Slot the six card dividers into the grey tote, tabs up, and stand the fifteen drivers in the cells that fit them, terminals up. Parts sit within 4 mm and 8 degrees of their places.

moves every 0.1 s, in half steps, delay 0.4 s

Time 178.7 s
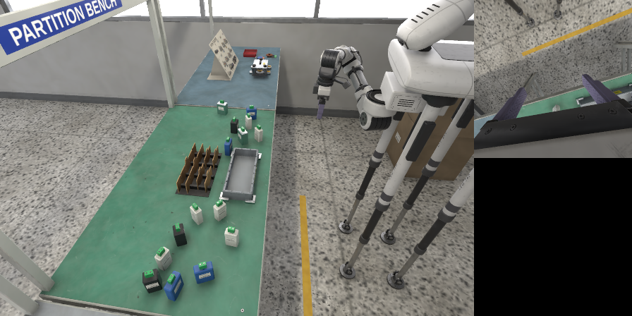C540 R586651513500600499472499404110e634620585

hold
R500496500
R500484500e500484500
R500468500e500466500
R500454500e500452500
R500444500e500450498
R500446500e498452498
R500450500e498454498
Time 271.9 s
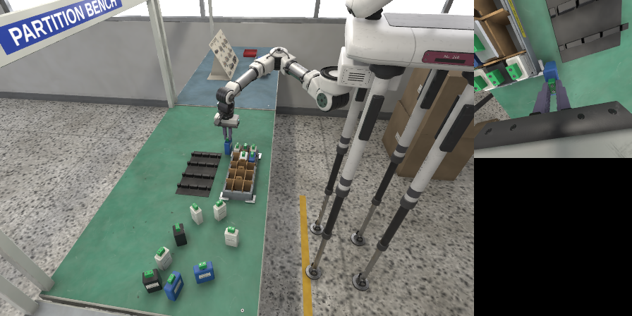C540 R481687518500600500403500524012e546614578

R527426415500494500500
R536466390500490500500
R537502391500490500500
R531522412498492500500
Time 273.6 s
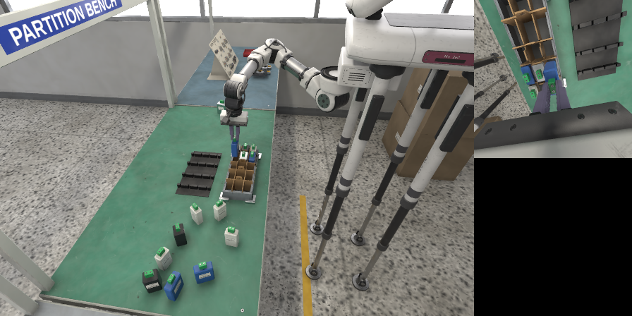C540 R490672489500600500401500517012e536603567

R500540500
R500546500
R502548500
R500544498
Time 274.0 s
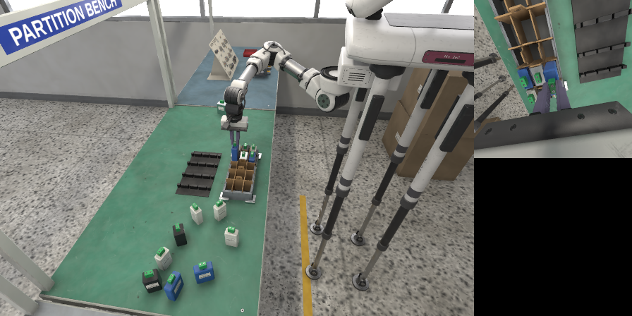C540 R490679489500600500401500517012e534606567

R500532500
R500522500500500500519
hold
hold
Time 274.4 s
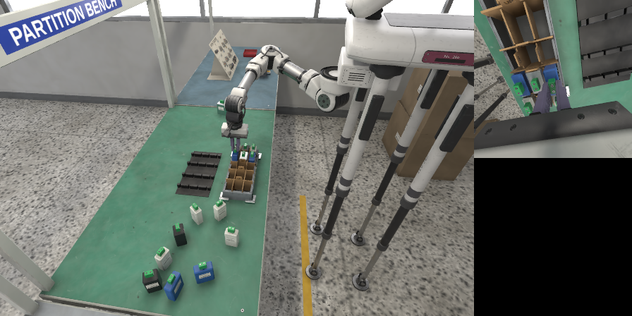C540 R490689489500600500401500517012e533610567

hold
hold
hold
R500496500
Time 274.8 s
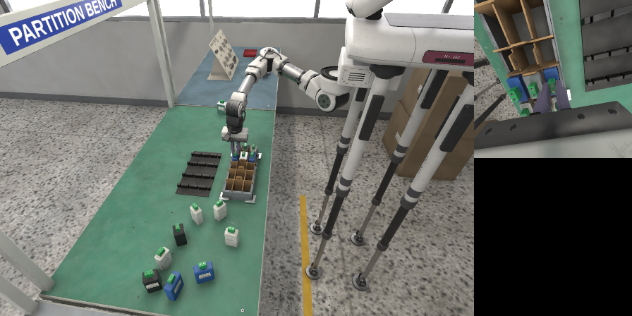C540 R490691489500600500401500517012e532612567

R500480500
R497458494e502488498
R485444473500494500500
R472444449500488498500
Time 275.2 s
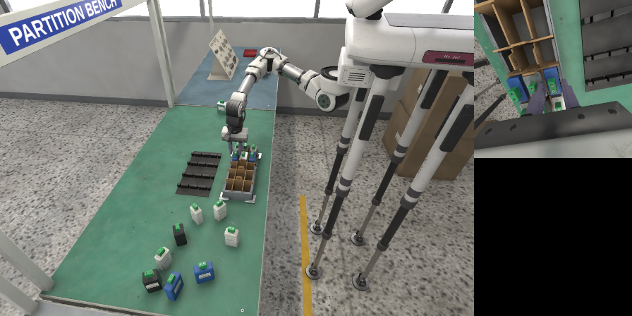C540 R490691489500600500401500517031e532612567

R457460416502478500500
R444480393502470500500
R439494382500464500500
R437500380500460500500
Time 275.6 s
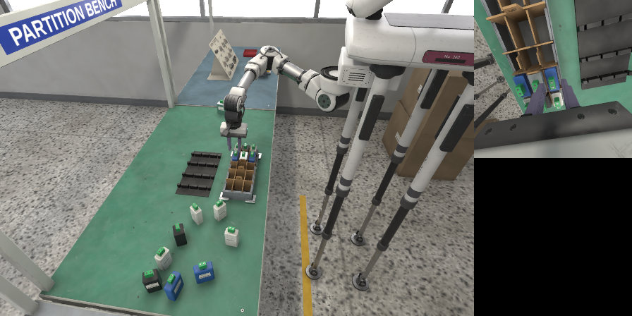C540 R487681484500600499401500513031e529609563

R439500380500458502500
R439502380500458502500
R437502380498458502500
R437500380498458502500
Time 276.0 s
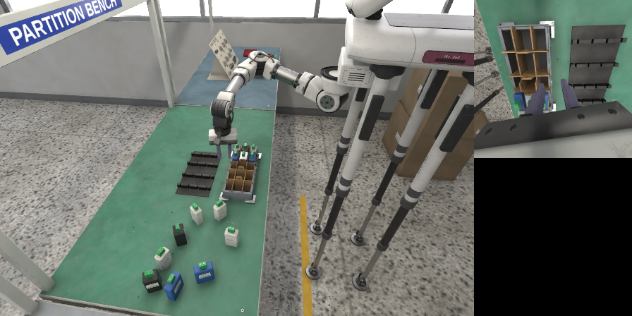C540 R476678462501600500401501489031e514610543

R439500382500460502500
R440502386500464502500
R447508399500470502500
R455514414498478502500
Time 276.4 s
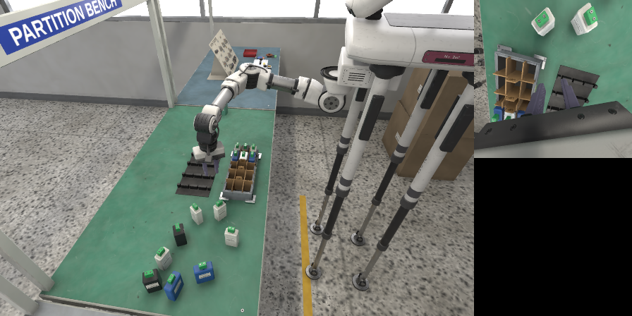C540 R464678437501600500408500461031e505614517

R468522441500486502500
R478526466
R489520487
R496508496498500502500
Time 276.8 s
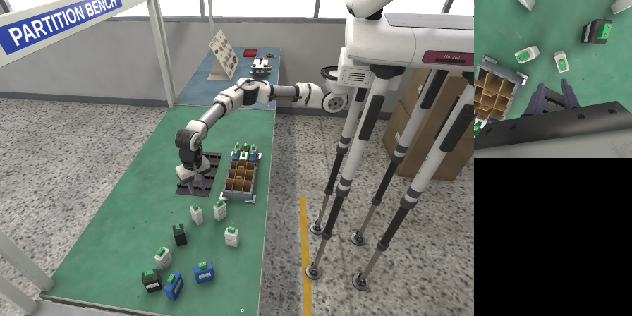C540 R453679416501600500419501442031e504619491

hold
hold
hold
R506512501500494500500
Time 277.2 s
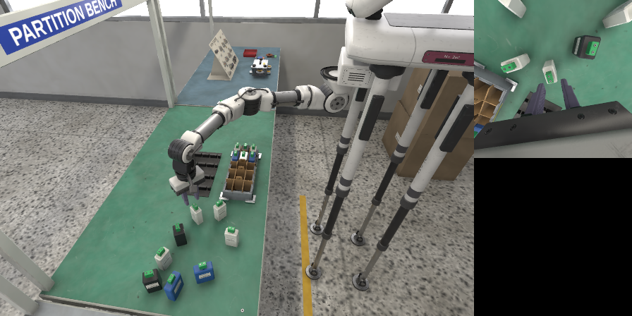C540 R451683412500600500420500440031e505622484

R512524501500490500500
R510536501
R504536502
R500530502
R500520500500500500469
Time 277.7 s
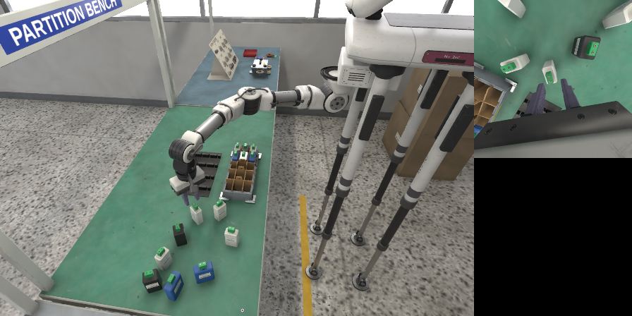C540 R452684412500600500422500438031e505623485

R500512500
hold
R500500500
hold
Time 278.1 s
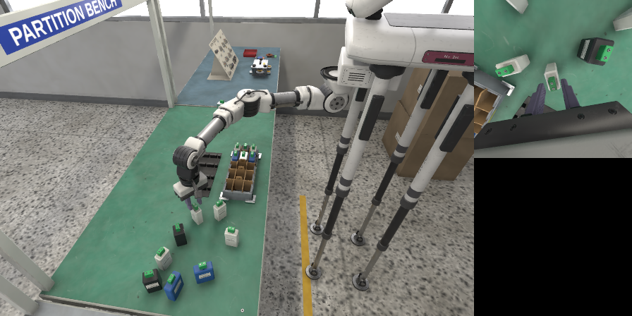C540 R452691412500600500423500436031e504626486

hold
hold
hold
R500496500
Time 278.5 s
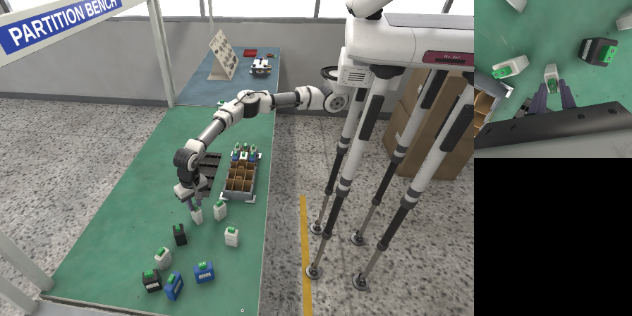C540 R452692412500600500423500436013e504626486

R500478500
R500454500
R500426500
R502406502
R512392515500504500500
R527392531500508500500
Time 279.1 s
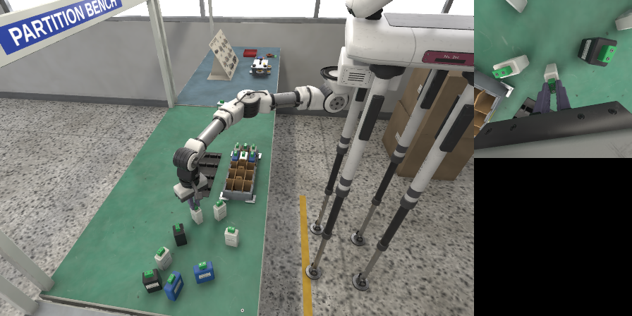C540 R452688412500600500423500436012e504624486

R553420561500520500500
R575454582500530498500
R587484599500540498500
R591496601500544498500
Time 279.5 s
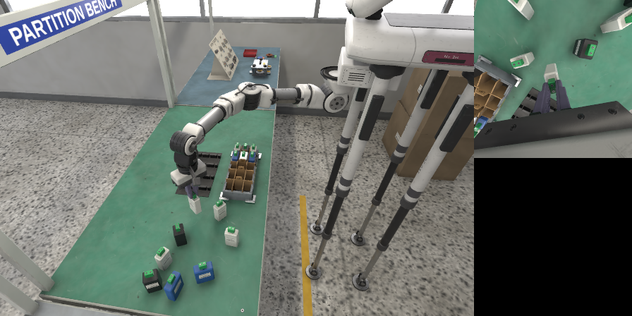C540 R454670414500600500422500438012e505613490

R593502603500548498500
R593500601500548498500
R591502601500548498500
R591502601500548498500
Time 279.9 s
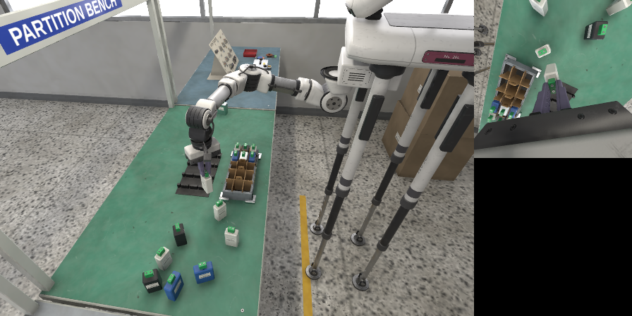C540 R469662430499600500410499456012e507606516

R591502599500546496500e554500607
R589502595500540498500e555516603
R575514580500532498500e551518585
R559528564502522498500e543512564
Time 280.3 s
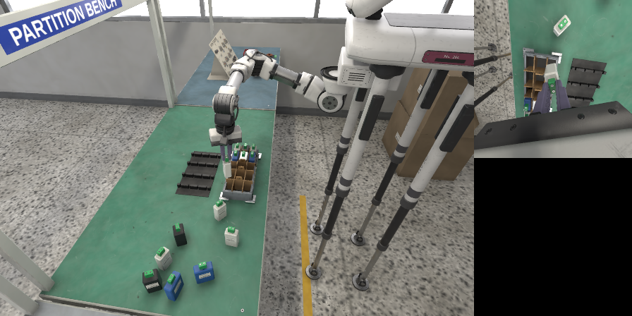C540 R487662450499600500401499488012e516600540

R536538538502512498500
R516540518
R504526504
hold
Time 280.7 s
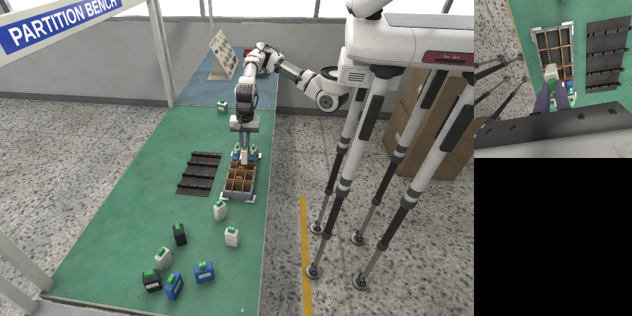C540 R503663468499600500401499513012e526603558

R500500500
hold
hold
R500512500
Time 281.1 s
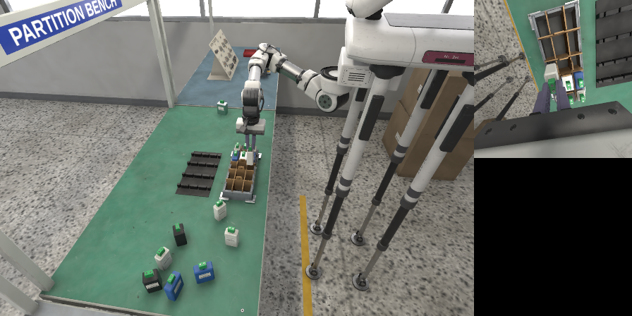C540 R506670472500600500401500517012e527605560

R500524500
R502530500
R502530500
R502530500
R500532500
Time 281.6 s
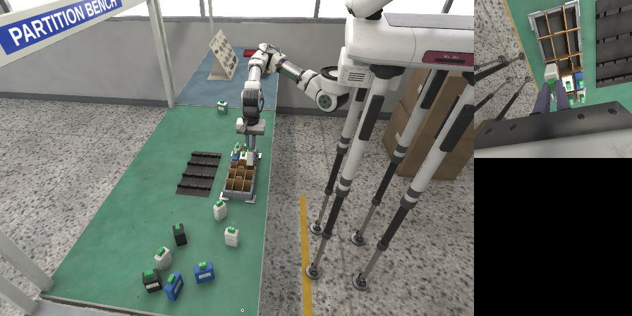C540 R506671472500600500401500517012e527606560

R500540500
R500546500
R500548500
R500544500
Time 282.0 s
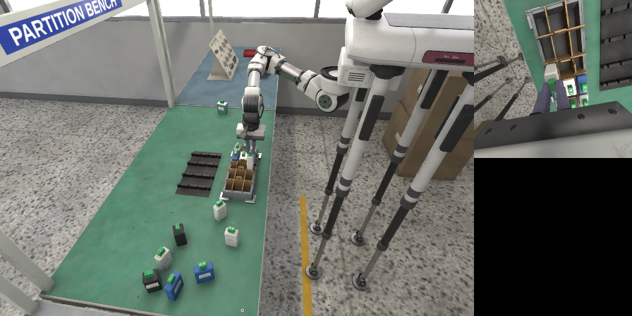C540 R507678472500600500401500517012e526609559

R500532500
R500522500500500500519
hold
hold
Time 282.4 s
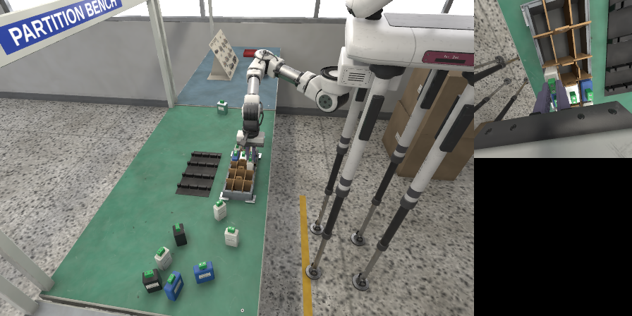C540 R506687472500600501401500517012e524613559

hold
hold
hold
R500496500
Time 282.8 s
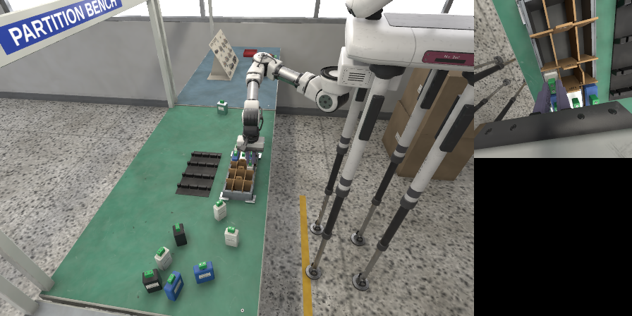C540 R506691472500600501401500517012e524614559

R500478502
R499456508
R491442533500508500500
R483444564500518500500
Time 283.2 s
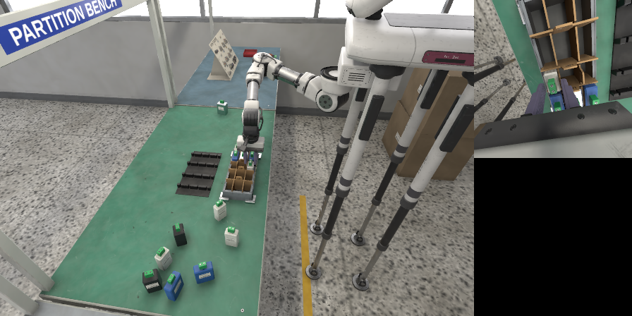C540 R506691472500600501401500517031e524614559

R474462597500528500500
R471482622500536500500
R466496632500544500500
R466500634500548500500
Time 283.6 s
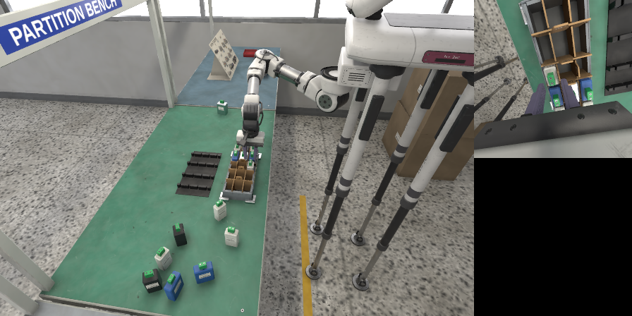C540 R505682476500600500402500520031e530609564

R466500634500552500500
R466500634500556500500
R466500634502558500500e570506533
R466500634502558500500
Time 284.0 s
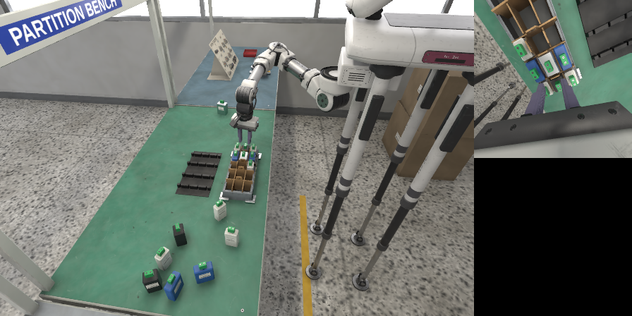C540 R499678501500600500411500545031e549608579

R466500634502560500500
R466500634500560500500
R466502634500560500500
R464502635502558500500
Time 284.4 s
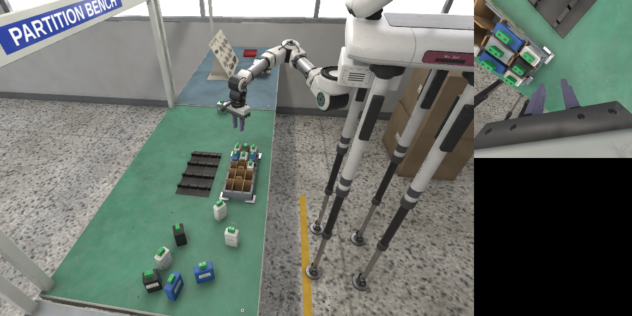C540 R492678531500600500439500579031e563609586

R464500637502558502500
R464500635502556502500
R466500634502554502500
R464500635502552500500
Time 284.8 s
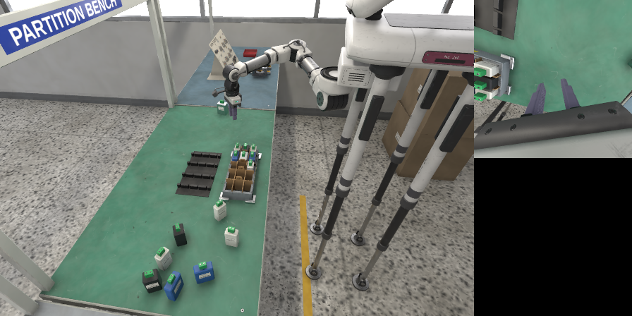C540 R486679555500600499472501596031e570610588

R464500633502548500500
R463500629502544500500
R468506616502536502500
R472512598502526502500
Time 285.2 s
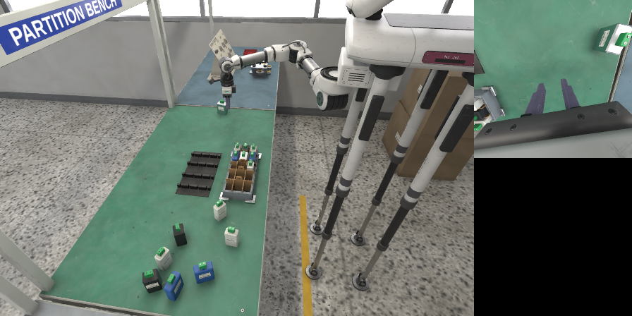C540 R478678586500600500515500599031e568612588

R481522566502516500500
R486524540502508500500
R492518517
hold
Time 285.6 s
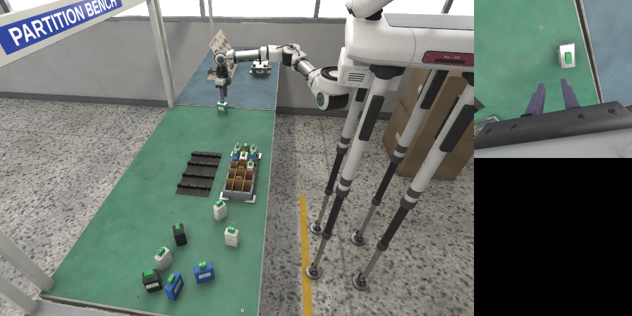C540 R472680610500600499541500591031e559616585

hold
hold
R496512500500498500500
R494526503
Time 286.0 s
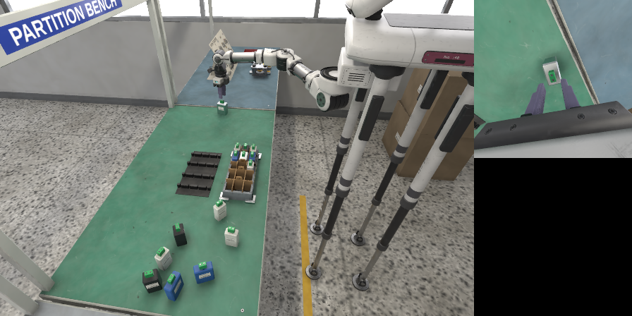C540 R471683616500600500544500590031e555619584

R496536500
R498538500
R500532500
R500522500500498500469
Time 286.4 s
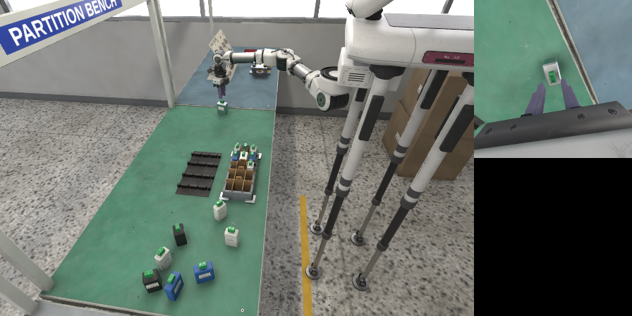C540 R470684616500600500543500590031e554620584

R500512498
hold
hold
hold
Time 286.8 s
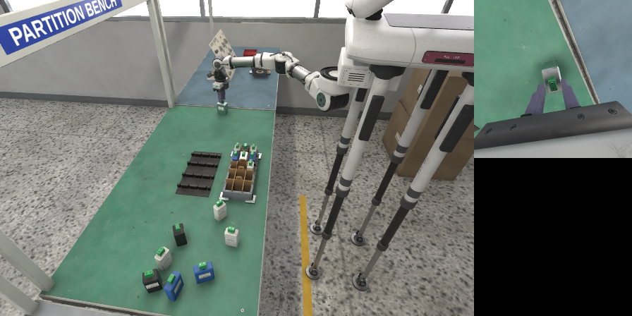C540 R470691616500600500543500590031e554624584

hold
R500496500
R500476500
R500450500
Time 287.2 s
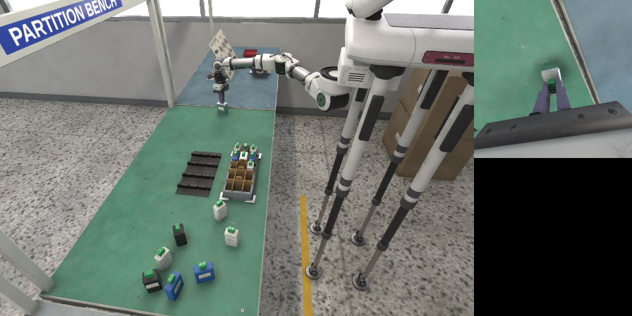C540 R470692616500600500542500591012e554624584

R500418502
R502398498
R503388475500496500500
R508394445500488500500
R514424408500478500500
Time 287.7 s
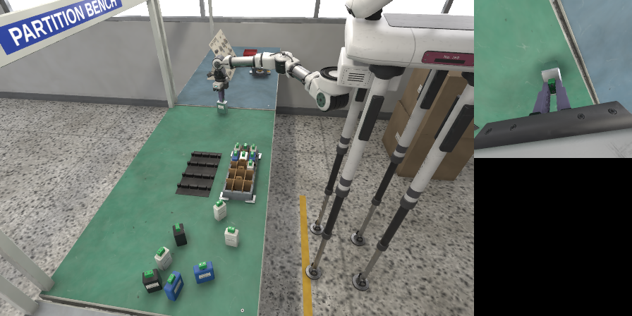C540 R470686616500600500542500591012e554620584

R519460379498468500500
R522488363498460500500
R523498361498456498500
R523500359498454498500
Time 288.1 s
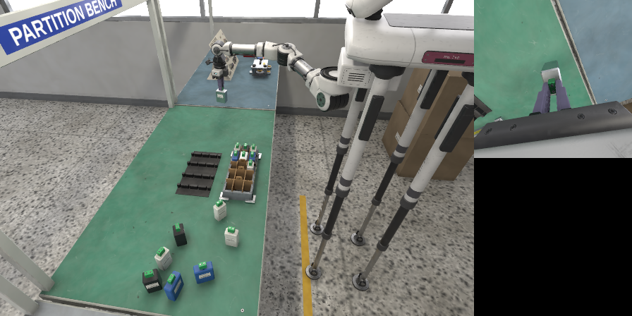C540 R471665609500600501537500593012e559608584

R523500359498450500500
R523500359498448500500
R523500359500446500500
R521502359500444500500
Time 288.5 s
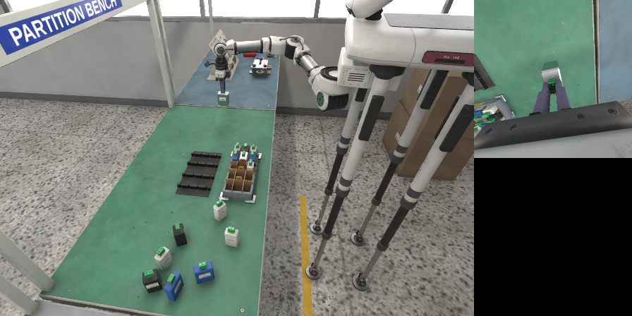C540 R475662582500600500511500599012e566603585

R521500359498444500500
R521500359498444498500
R523500359498444498500
R523500359500444500500
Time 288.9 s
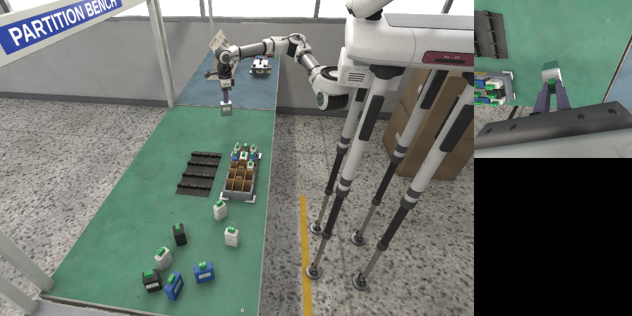C540 R480662554500600501474499597012e565601584

R521500359500444500500
R521498361500446500500
R521500361498448498500
R523498361498450500500
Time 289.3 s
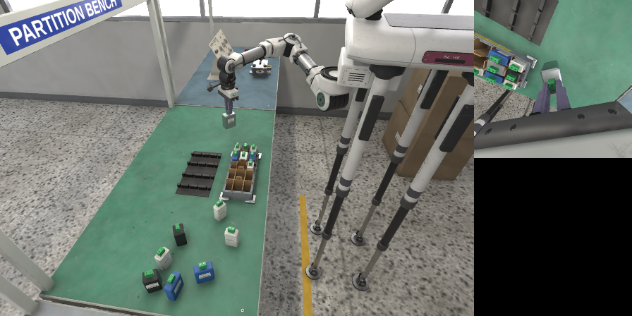C540 R484662525500600500439500579012e555601579

R521498361498454500500
R522498363500458500500
R520502367500462500500
R518512385500468500500
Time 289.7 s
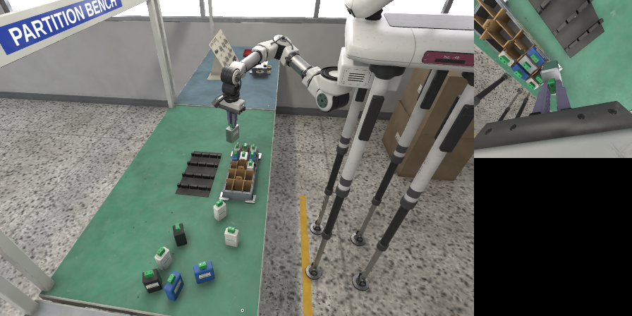C540 R489662497500600500414500551012e539600569

R515524410498476500500
R510536445e464528460
R505540473498496500500e480524482
R501528494e491516495
